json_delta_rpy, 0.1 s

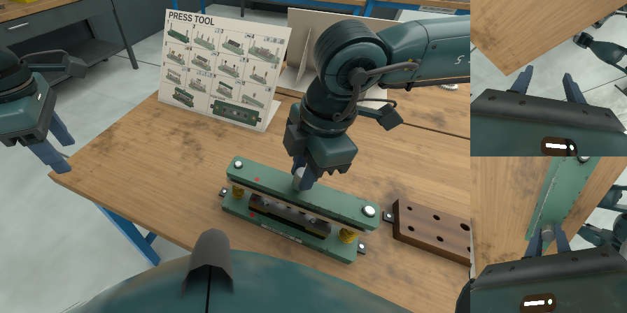R 331 -145 1012, 0 0 -100, -99 -13 0, 24. L 398 271 1042, 0 0 -100, -96 -28 0, 60. Base. Head -5 48. Camera 108 -6 1324, 67 -6 -74, -9 -100 0

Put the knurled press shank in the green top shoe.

{"right": {"grip": 0.00}}
